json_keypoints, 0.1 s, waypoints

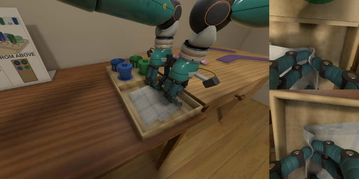R 440 -134 33, 7 5 -100, -55 83 0, 0, tips 0 -12 145, 12 4 145, -12 2 147. L 514 -102 33, -7 -4 -100, 43 -90 0, 0, tips 0 4 144, 12 -16 145, -12 -8 147. Base. Head 0 38. Camera 193 0 261, 79 0 -62, 0 -100 0
{"right": {"points": [430.9, -140.8, 152.6, 445.3, -142.7, 33.0, 434.2, -126.0, 33.1], "thumb": [0.0, -12.3, 144.5], "index": [11.5, 3.6, 145.4], "middle": [-11.5, 1.8, 147.2]}, "left": {"points": [523.0, -97.3, 152.4, 518.5, -110.6, 32.8, 509.8, -92.6, 32.8], "thumb": [0.0, 4.3, 143.7], "index": [11.5, -15.5, 144.8], "middle": [-11.5, -8.4, 146.7]}, "base": [0.0, 0.0, 0.000], "head": [-0.001, 0.665]}

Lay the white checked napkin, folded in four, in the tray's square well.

{"right": {"points": [431.0, -140.8, 152.7, 444.9, -142.4, 33.1, 434.1, -125.6, 33.3], "thumb": [0.0, -6.8, 142.5], "index": [11.5, 3.1, 144.4], "middle": [-11.5, -0.7, 144.2]}, "left": {"points": [523.3, -96.6, 151.9, 518.5, -110.3, 32.4, 509.9, -92.3, 32.3], "thumb": [0.0, 3.8, 142.1], "index": [11.5, -13.0, 144.8], "middle": [-11.5, -4.5, 144.2]}, "base": [-0.2, 0.2, 0.000], "head": [-0.013, 0.665]}
